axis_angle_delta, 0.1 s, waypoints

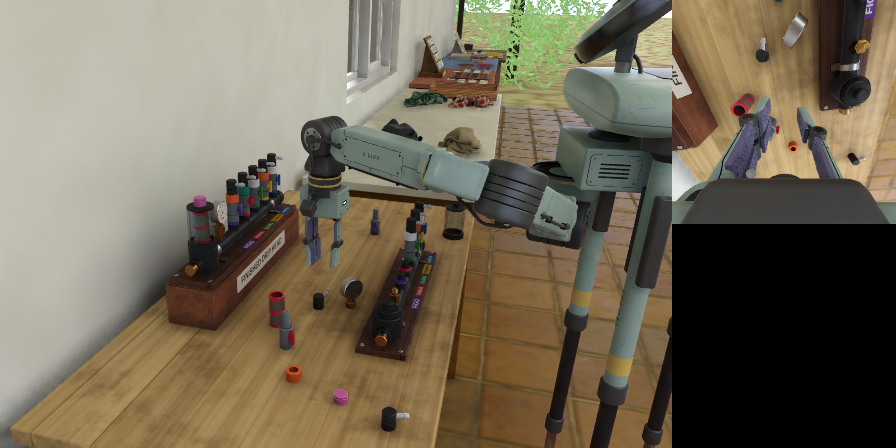R 699 113 965, 0 -1 -100, -95 31 0, 34. Base. Camera 559 1189 1459, 10 -93 -36, -99 -12 2

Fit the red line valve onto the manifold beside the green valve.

position: 1.4 1.8 -0.6; rotation: 0.03 0.01 1.00 6.0; gripper: 3.3
base: 0.0 0.0 0.0
